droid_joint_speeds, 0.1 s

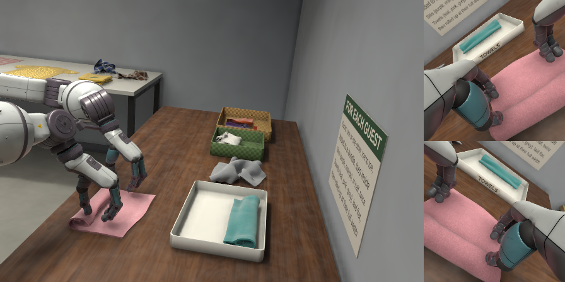R joints 131 32 -101 98 63 -67 72, 833 -18 842, -7 2 -100, 100 5 -7, 30, tips 22 33 153, 30 83 154, 6 84 154. L joints 108 45 -70 100 56 -76 48, 839 162 841, -8 -2 -100, -99 10 7, 30, tips 21 -32 153, 30 -83 154, 6 -83 155. Torso joints 293. Base. Camera 1219 -923 1402, -10 94 -33, 99 14 9

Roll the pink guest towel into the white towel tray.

[0.01, -0.03, -0.01, 0.01, -0.06, -0.05, 0.07, 0.75, 0.000, 0.000, 0.000, 0.000, 0.000, 0.000, 0.000, 0.000, 0.000, -0.01, 0.01, 0.01, 0.01, -0.02, 0.04, -0.01, 0.74, 0.000, 0.000, 0.000, 0.000, 0.000, 0.000, 0.000, 0.000, 0.000, 0.000, 0.000, 0.000, 0.00]
